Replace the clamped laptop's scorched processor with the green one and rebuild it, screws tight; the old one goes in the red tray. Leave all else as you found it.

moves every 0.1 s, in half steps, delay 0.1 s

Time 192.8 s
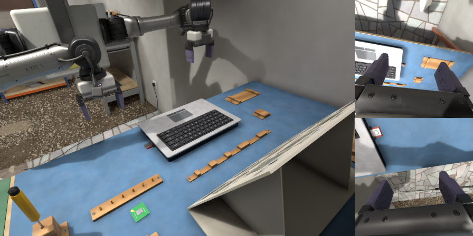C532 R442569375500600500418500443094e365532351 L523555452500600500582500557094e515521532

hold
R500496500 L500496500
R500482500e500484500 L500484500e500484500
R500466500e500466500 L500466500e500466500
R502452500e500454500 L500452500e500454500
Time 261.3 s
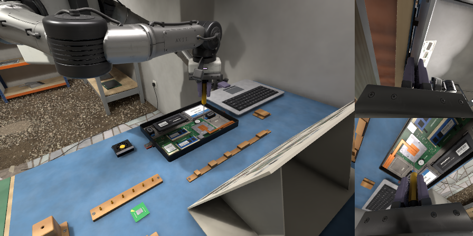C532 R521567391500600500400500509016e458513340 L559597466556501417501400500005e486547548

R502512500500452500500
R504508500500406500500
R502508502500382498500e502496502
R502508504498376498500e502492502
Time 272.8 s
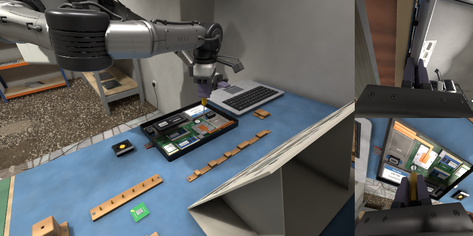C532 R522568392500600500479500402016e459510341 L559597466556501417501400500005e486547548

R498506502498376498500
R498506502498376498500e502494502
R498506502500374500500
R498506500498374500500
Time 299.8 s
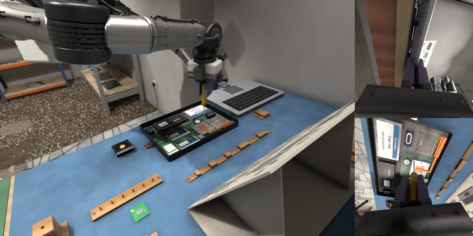C532 R521568393500600500585500447016e459508341 L559597466556501417501400499005e486546547

R500498500
R502490498500506500500
R506488492500544500500
R511490487500584500500e502492500
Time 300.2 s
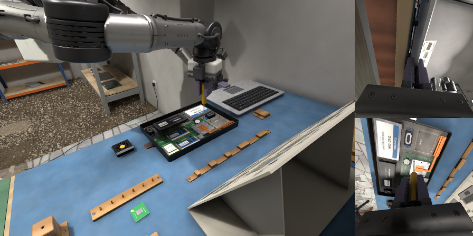C532 R521567393500600500582500443016e459508341 L559597466556501417501400500005e486546547

R511496485500606500500
R511498483500610500500
R509500481500612500500
R509502481500612500500e500502500
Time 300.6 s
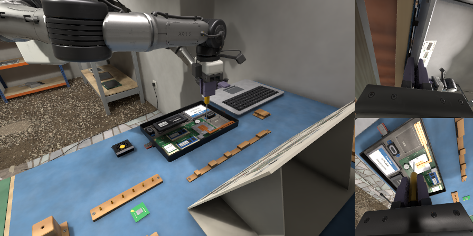C532 R524566389500600500520500402016e459507341 L559597466556501417501400499005e486547548

R509502483502612500500e496498496
R509502483502610500500e496500496
R509504483500610500500e496504496
R509500483500612500500e502502500
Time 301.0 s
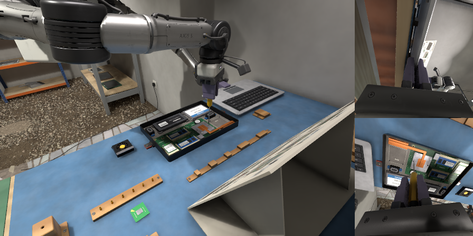C532 R525567386500600500443500418016e459508340 L559597466556501417501400500005e486546547

R507500486500612500500e496502496
R507500486500610500500e498502498
R507502486500610500500e498502498
R505502488500604500500e496504496
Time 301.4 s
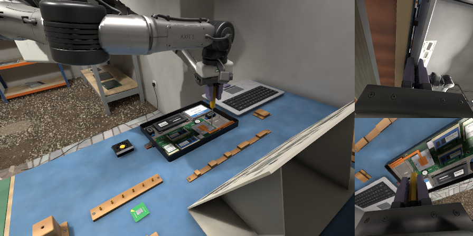C532 R527567383500600500401500485016e458508340 L559597466556501417501400500005e486546548

R504500492500566500500e498500498
R502500496500526500500
hold
hold
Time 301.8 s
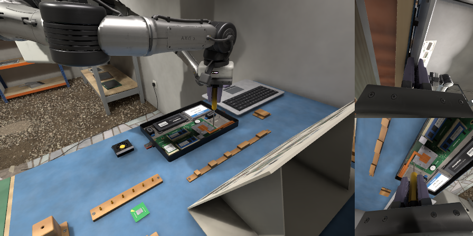C532 R528567381500600500403500525016e458509340 L559597466556501417501400500005e486546548

R498502500
R498504500
R500512500
R500516500500492500500
R502514500500450500500
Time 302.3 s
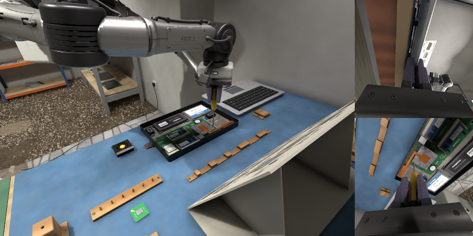C532 R528568381500600500403500525016e458509340 L559597466556501417501400500005e486546548

R502508500498406500500
R502508500498382498500e504500504
R502508502500376498500e502496502
R502508502500376498500e502500502
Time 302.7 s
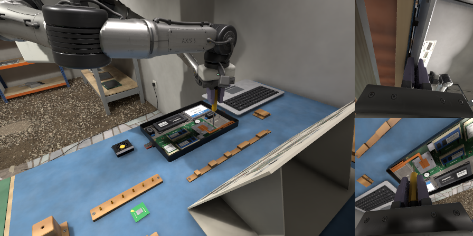C532 R528569381500600500405500470016e459509340 L559597466556501417501400500005e486546548

R500508504498376498500e504502504
R500508504498376498500e500504502
R500508504498376500500e502500504
R500508502500376500500e504500504
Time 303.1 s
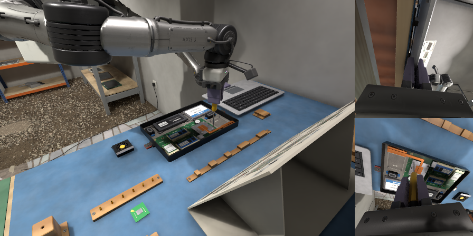C532 R528569382500600500464500407016e459509341 L559597466556501417501400500005e486546548

R498508502500374500500e502502502
R496508502500374498500e496502496
R496508502498376498500e498502498
R498508502498376500500e498504500
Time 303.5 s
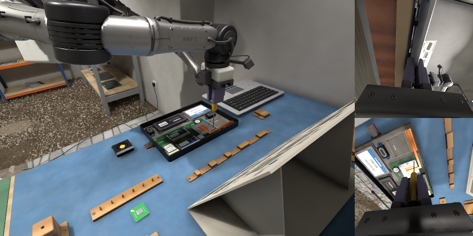C532 R528569382500600500551500414016e459508341 L559597466556501417501400499005e486546548

R498508500498376500500e502502502
R496508500500376498500e498498496
R496508500500376498500
R496508498498374498500
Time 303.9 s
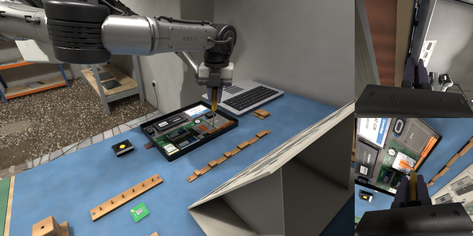C532 R528569383500600500599500485016e459508341 L560597466556500417500400500005e486546548

R498508498498376498500
R498508498498376498500e496500496
R498508498498376498500e502496500
R500508496498376498500e502498500
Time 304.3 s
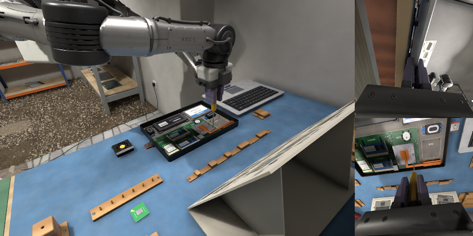C532 R527569382500600500573500568016e459508340 L559597466556501417501400500005e486546548

R500508496500384500500e498502498
R500508498500424498500
hold
hold
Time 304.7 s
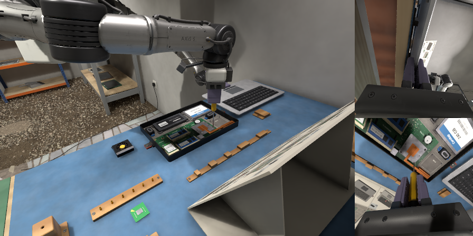C532 R527569382499600500507500600016e459507340 L559597466556501417501400500005e486546548

hold
R500500500
R498494500500508498500
R500492500500548498500
R502496502500594500500
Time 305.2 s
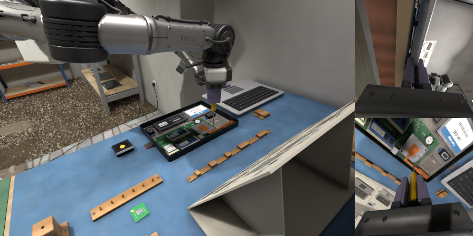C532 R527568382500600500507500600016e458507340 L559597466556501417501400500005e486546548

R502500504500618502500e504500506
R500500504500622502500
R502498502500622500500
R502500502500622500500e504498504
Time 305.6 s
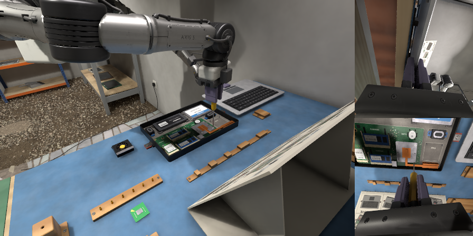C532 R527568382500600500574500567016e459507340 L559597466556501417501400500005e486546548

R504500502500622500500
R504500500500622500500
R504500500500624500500e502500504
R502500498500624500500
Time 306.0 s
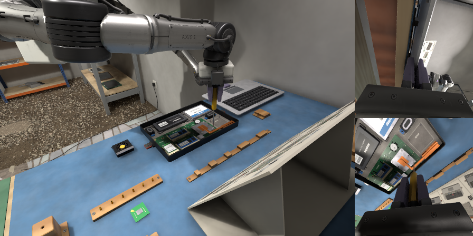C532 R528568383500600500599500485016e459508341 L559597466556501417501400500005e486547548

R504500498500622500500
R502502496502622500500e502500500
R502500498502624500500
R500498496500624500500
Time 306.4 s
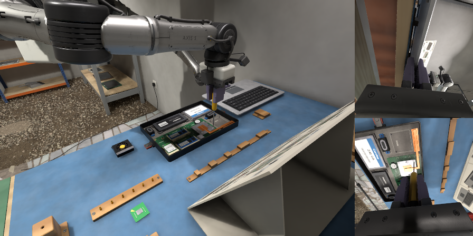C532 R528568382500600500550500413016e459508341 L559597466556501417501400500005e486546548

R500500496500622500500
R500500498500622500500e500498500
R500500498500622500500
R498498498500622500500
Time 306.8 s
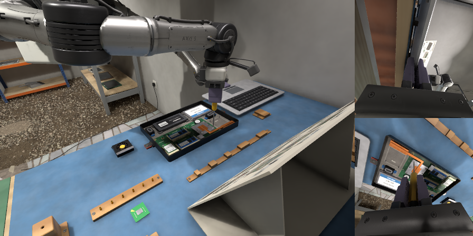C532 R528568382500600500464500407016e459508341 L559597466556501417501400500005e486546548

R496502498500624500500e498500496
R496498498502624498500
R498498498502624500500
R498502498500614500500e498500498
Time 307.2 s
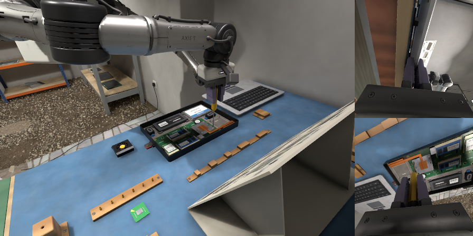C532 R528568381500600500405500470016e458508340 L559597466556500417500400500005e486547548

R500508500500572500500
R500510500500520500500
R500510500500456500500
R502506500498406500500
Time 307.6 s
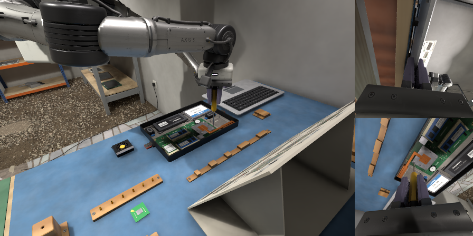C532 R528569381500600500403500522016e458509340 L559597466556501417501400500005e486546548

R502506500498380500500e500500502
R502506502500376500500
R502506502500376500500e500498502
R500506502498374500500
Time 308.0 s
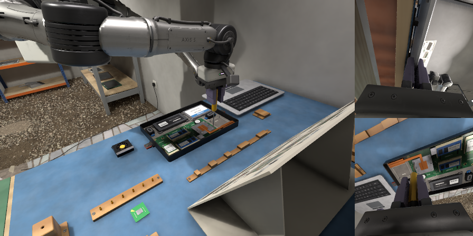C532 R528569381500600500420500440016e459509341 L559597466556501417501400500005e486546548

R500506504498374498500
R500506502500374500500e504500504
R500506502500374500500
R498506502498376500500
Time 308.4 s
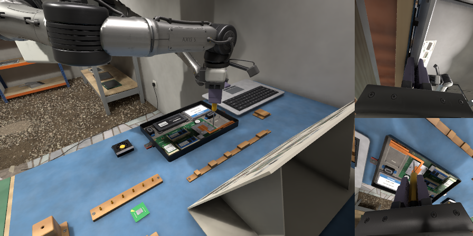C532 R528569382500600500486500401016e459508341 L559597466556501417501400500005e486546548

R498506504498374498500e502498502
R498506502498374500500
R498506502500374500500
R496506500500376498500e500500498
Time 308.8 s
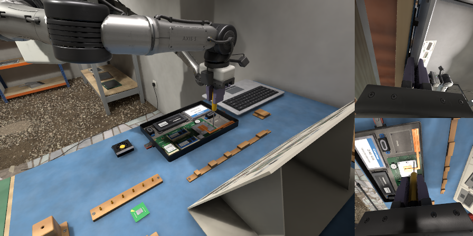C532 R528569382500600500569500427016e459508341 L559597466556501417501400500005e486547548

R496506500500374498500
R496506500498374498500
R498506498498374500500e500500500
R498506498500376500500
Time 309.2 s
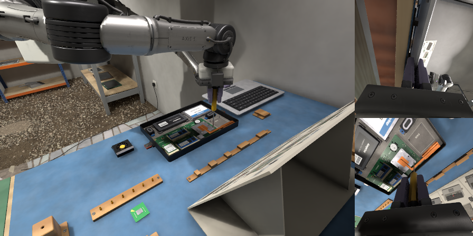C532 R528568383500600500600500508016e459508341 L559597466556501417501400500005e486546548

R498506498500376498500
R498506498498374498500e496498496
R500506498498374498500
R500506498498382498500
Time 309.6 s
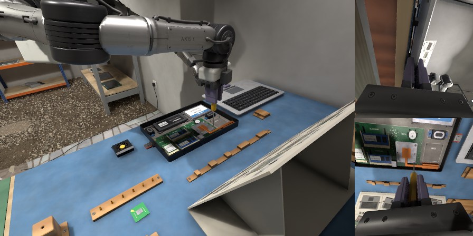C532 R527568382500600500557500582016e459508340 L559597466556501417501400500005e486546548

R500506498500424498500
R500506498500470498500
hold
hold
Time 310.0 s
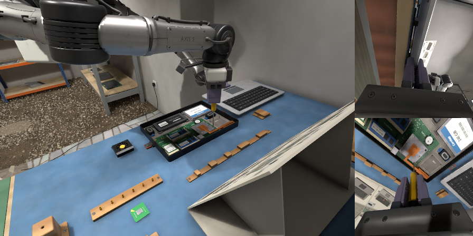C532 R527568382500600500505500600016e458508340 L559597466556501417501400500005e486546548

R500500500
R500494500500506500500
R500492500500548500500e498490498
R500494502500594500500e500490500
R502500504500618500500
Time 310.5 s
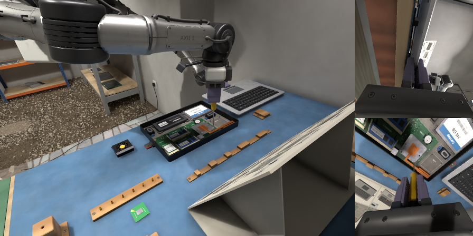C532 R527568382500600500518500598016e458507340 L559597466556501417501400500005e486546548

R502502504500622500500
R502500502500622500500e504498504
R502500502500622500500
R504498502500624500500
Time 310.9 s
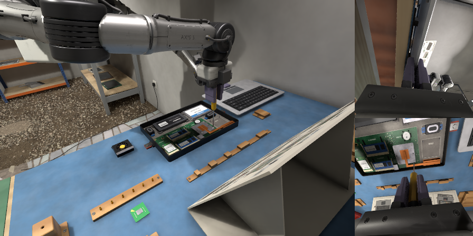C532 R527568382500600500592500540016e459507341 L559597466556500417500400500005e486547548

R504498502500624500500e502500504
R504500500500622500500
R504500498500622500500e498498500
R502502498502622500500
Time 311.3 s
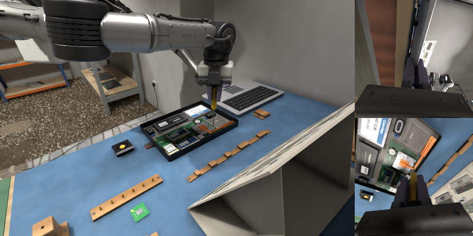C532 R528567383500600499593500463016e459507341 L559597466556501417501400500005e486546548

R502500498502624500500e498498498
R502500496500624500500
R502498496500622500500
R500500496500622500500e496500496
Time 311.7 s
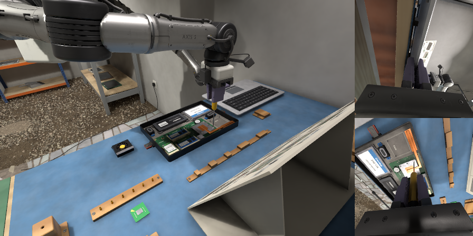C532 R529567382500600500529500404016e459507341 L559597466556501417501400500005e486546548

R498500496500622500500
R500500498500622500500e498496498
R498502498502624500500
R498500498502624500500
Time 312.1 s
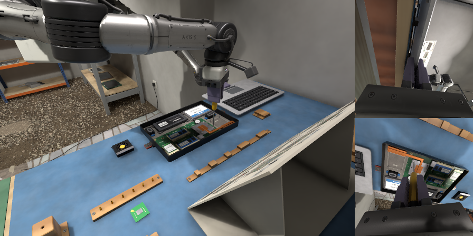C532 R528568381500600500444500417016e459507341 L559597466556501417501400500005e486546548

R496500498500624500500e500498498
R496500498500622500500
R498498500500614500500
R498506498500574500500
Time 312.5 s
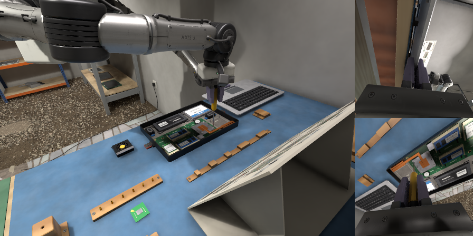C532 R528568381500600500400500492016e458507340 L559597466556500417500400500005e486547548

R500512500500520500500
R502510500500456500500e500502502
R502508500500406500500e500498502
R502508502500380500500e500500502
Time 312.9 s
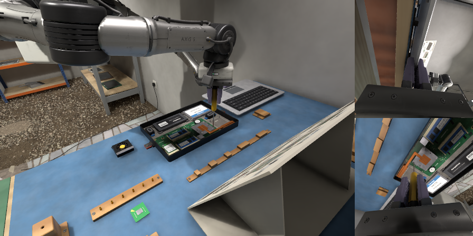C532 R528568381500600500401500511016e458508340 L559597466556501417501400500005e486546548

R502508504500374500500e500502502
R502508504500374500500e502502504
R500508504500374500500e500504502
R498508504500374500500e498502500
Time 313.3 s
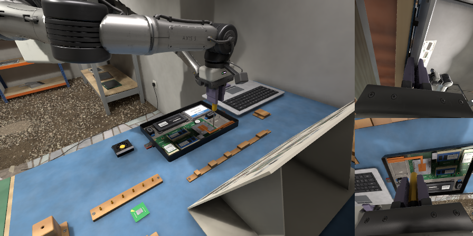C532 R528568381500600500427500431016e459508341 L560597466556501417501400500005e486546548

R498508504500374500500e504502504
R498508504500376500500e504502504
R498508504498376500500e500504502
R496508502498374500500e502502502
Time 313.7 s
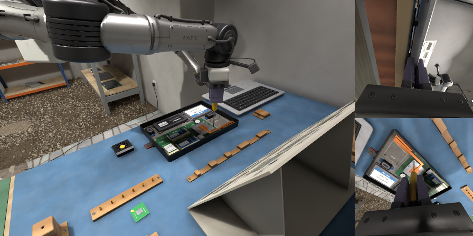C532 R529568382500600500508500400016e459508341 L560597466556500417500400500005e486546548

R496508502498374500500
R496508500498374500500
R496508500498374500500e502500502
R496508498498376500500e500498500
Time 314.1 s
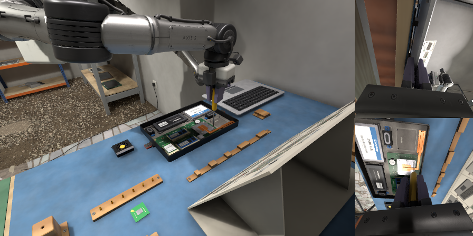C532 R528568383500600500583500444016e459508341 L560597466556501417501400500005e486547548

R496508498498376500500e500498500
R496508496498374498500e500500498
R498508496498374498500e496502496
R498508496498374498500e496502496
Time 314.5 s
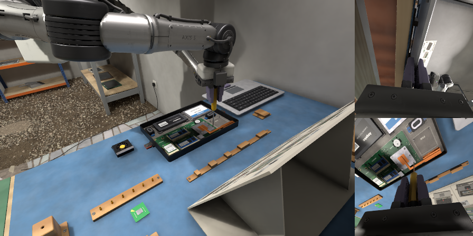C532 R528568383500600501596500530016e459507341 L560597466556501417501400500005e486546548

R500508496498374498500e498502498
R500506498498376500500e502502502
R500506498500384498500
R500506498500424498500
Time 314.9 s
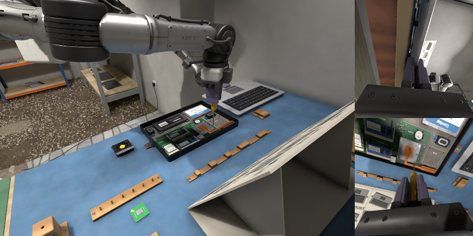C532 R527568382499600500537500593016e459507340 L559597466556500417500400500005e486546548

hold
hold
hold
R500500500
R498494500500506498500
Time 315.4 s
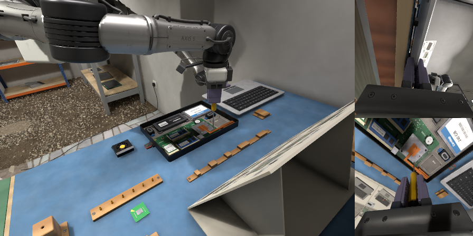C532 R527568382500600500504500600016e459507340 L559597466556501417501400500005e486546548

R500492500500548498500e500492498
R502494502500594500500e504492504
R502498504500618500500
R502500504500622500500
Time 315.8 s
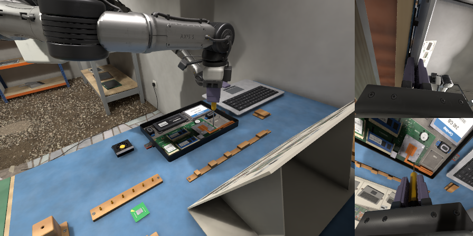C532 R527567382500600500537500593016e459506340 L559597466556501417501400500005e486546548

R502502504500622500500e502500504
R502500502502624500500
R504498502502624500500
R504500500500622500500e500498502
